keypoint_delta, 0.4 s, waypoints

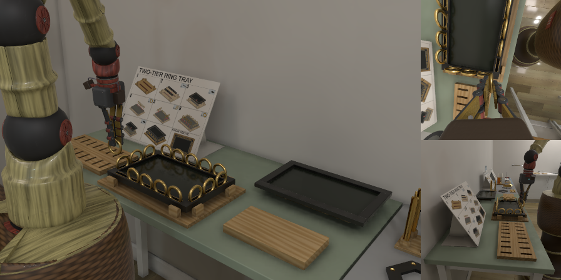R -288 502 1244, 2 100 6, -47 6 -88, 7. Base. Camera 635, 1 37 93, 100 -2 0

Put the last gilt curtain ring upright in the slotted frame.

R520539469504500488503499505 B500500500
